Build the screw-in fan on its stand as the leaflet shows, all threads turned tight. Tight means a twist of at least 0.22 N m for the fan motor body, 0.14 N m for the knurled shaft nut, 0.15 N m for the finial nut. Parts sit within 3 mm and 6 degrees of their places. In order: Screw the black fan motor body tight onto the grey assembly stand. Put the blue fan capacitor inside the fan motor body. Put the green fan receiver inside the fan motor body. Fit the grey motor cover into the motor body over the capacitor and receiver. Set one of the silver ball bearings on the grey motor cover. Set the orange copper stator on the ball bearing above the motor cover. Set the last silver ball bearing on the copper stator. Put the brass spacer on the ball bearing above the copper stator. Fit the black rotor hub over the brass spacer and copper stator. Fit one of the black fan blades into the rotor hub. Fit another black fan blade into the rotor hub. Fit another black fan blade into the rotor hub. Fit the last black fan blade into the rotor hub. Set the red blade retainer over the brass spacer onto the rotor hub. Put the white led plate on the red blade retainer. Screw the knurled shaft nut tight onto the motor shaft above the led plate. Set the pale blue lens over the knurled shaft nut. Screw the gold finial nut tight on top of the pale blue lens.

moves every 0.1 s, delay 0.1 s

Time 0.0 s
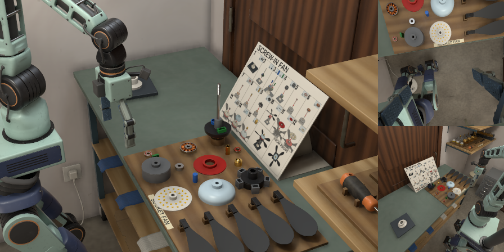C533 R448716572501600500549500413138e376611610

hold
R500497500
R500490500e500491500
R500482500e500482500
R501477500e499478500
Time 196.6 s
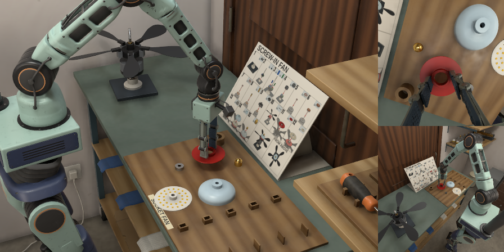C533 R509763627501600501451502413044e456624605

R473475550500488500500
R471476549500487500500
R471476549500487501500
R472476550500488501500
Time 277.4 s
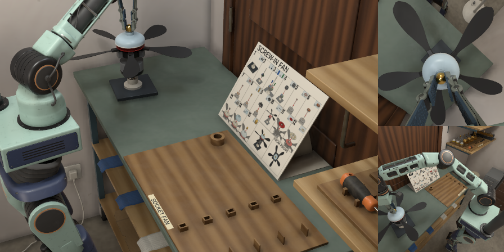C533 R440715751499600501402499520022e442640662

hold
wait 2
R500500499500524500500
R500500499500548500500
R500500499500556500500
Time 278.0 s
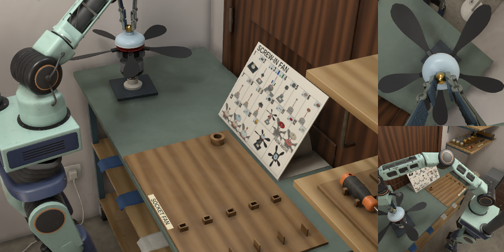C533 R440715751499600501406499534022e441639662

R500500499500556500500
R500500499500555500500
R500500499500556500500
R500500500500556500500e493495501
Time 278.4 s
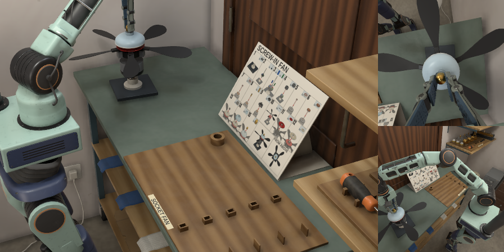C533 R440715751500600501464499593022e437635663

R499500500500555500500
R500500500500555500500
R499500500500555500500
R499500500500556500500
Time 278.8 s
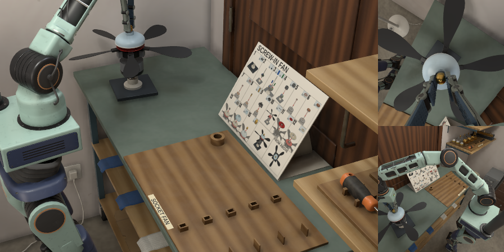C533 R440715751500600501546500589022e433633663

R499500500500556500500
R500500500500555500500
R500500500500555500500
R500500500500556500500
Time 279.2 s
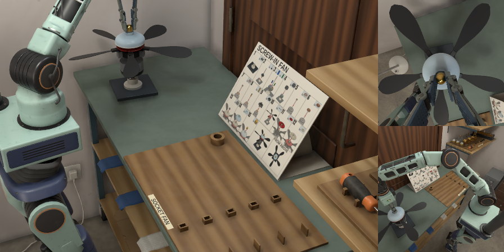C533 R440715751499600501597501525022e428630664

R500500500500556500500
R500500500500555499500
R500500500500555499500e492497502
R500500500500555500500
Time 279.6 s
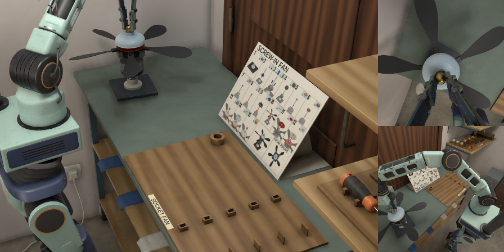C533 R440715751500600501582501443022e423628665

R500500500500556500500
R500500500500556499500
R500500500500555499500
R500500500500556500500
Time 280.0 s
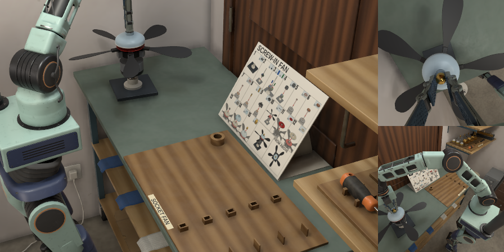C533 R440715751500600501513501401022e419627666

R500500500500556500500
R500500500500557500500
R500500500500556500500
R500500499500555499500
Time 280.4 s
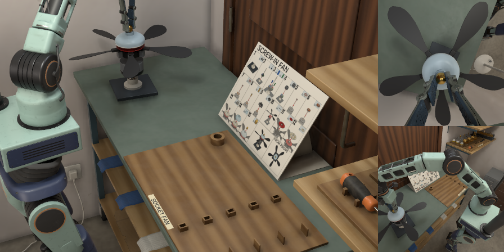C533 R440715751500600501434500425022e414626668

R500500499500553499500
R500500499500544500500
R500500499500532500500
R500500499500527500500
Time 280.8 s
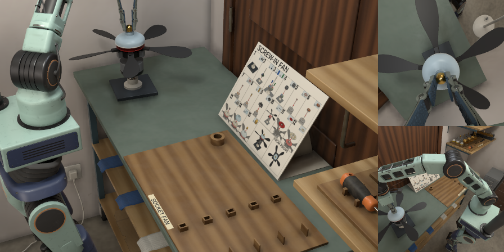C533 R440715751500600501400500492022e410626669

R500501499500525500500
R500500499500518500500e490502504
R500500499500507500500
hold
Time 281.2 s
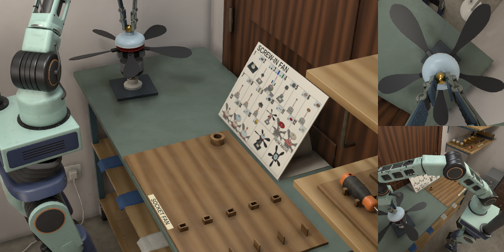C533 R440715751500600501404500527022e406627671

hold
R500500499500500500514
hold
R500500500
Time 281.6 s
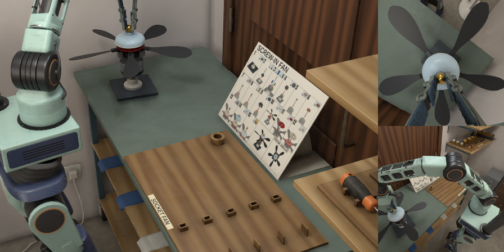C533 R440715751500600501404500529024e406627671

hold
R500501501499493500500
R500500500499473500500
R500500500500454500500
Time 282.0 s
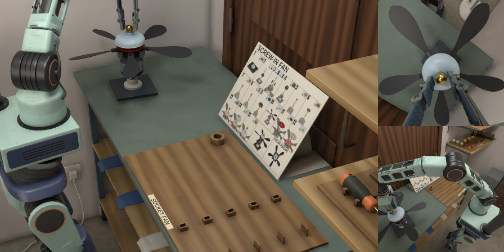C533 R440715751500600500403500525036e406627671

R500500499500448500500
R500500500500447500500
R500500501500447501500
R500500500500446501500
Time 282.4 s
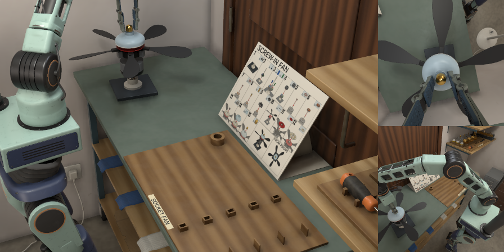C533 R440715751500600500412500453036e410627670

R500500500500447500500
R500499500500446500500
R500499500500446500500
R500500500500447500500
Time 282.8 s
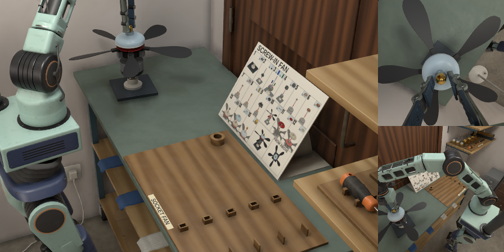C533 R440715751500600500475500403036e414627668

R500500500500447500500
R500500500500446501500
R500500500500446501500
R500500500500447500500
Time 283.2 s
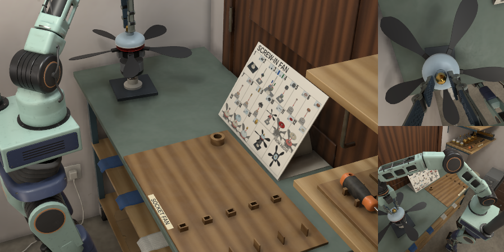C533 R440715751500600501554501416036e418627667

R500501500500447500500
R500500500500447500500
R500500500500447500500
R500500499500446500500
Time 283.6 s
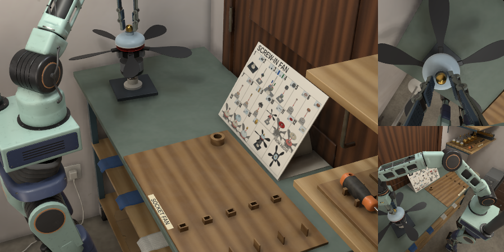C533 R440715751500600501598501481036e423628665

R500500500500446500500
R500500500500447500500
R500500500500446500500e513506498
R500500500500446500500
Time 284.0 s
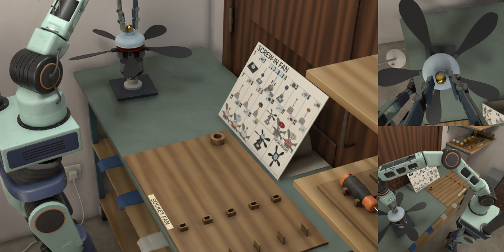C533 R440715751499600501581500558036e427629664

R500500500500448500500
R500500500500446500500
R500500500500446500500
R500500500500454500500
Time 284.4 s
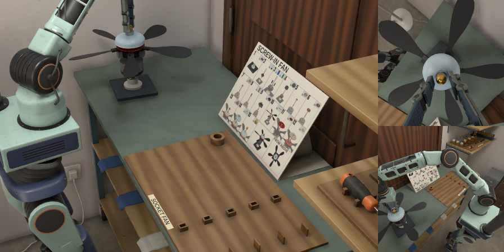C533 R440715751499600501512499599036e432632663

R500500500500474500500
hold
R500500500500499500500
R500500500
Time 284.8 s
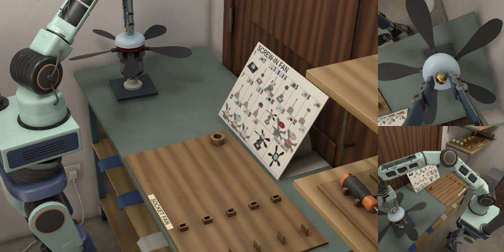C533 R440715751499600501469499595036e434633663

hold
R500500500500501500464
hold
R499500500500500500500
hold
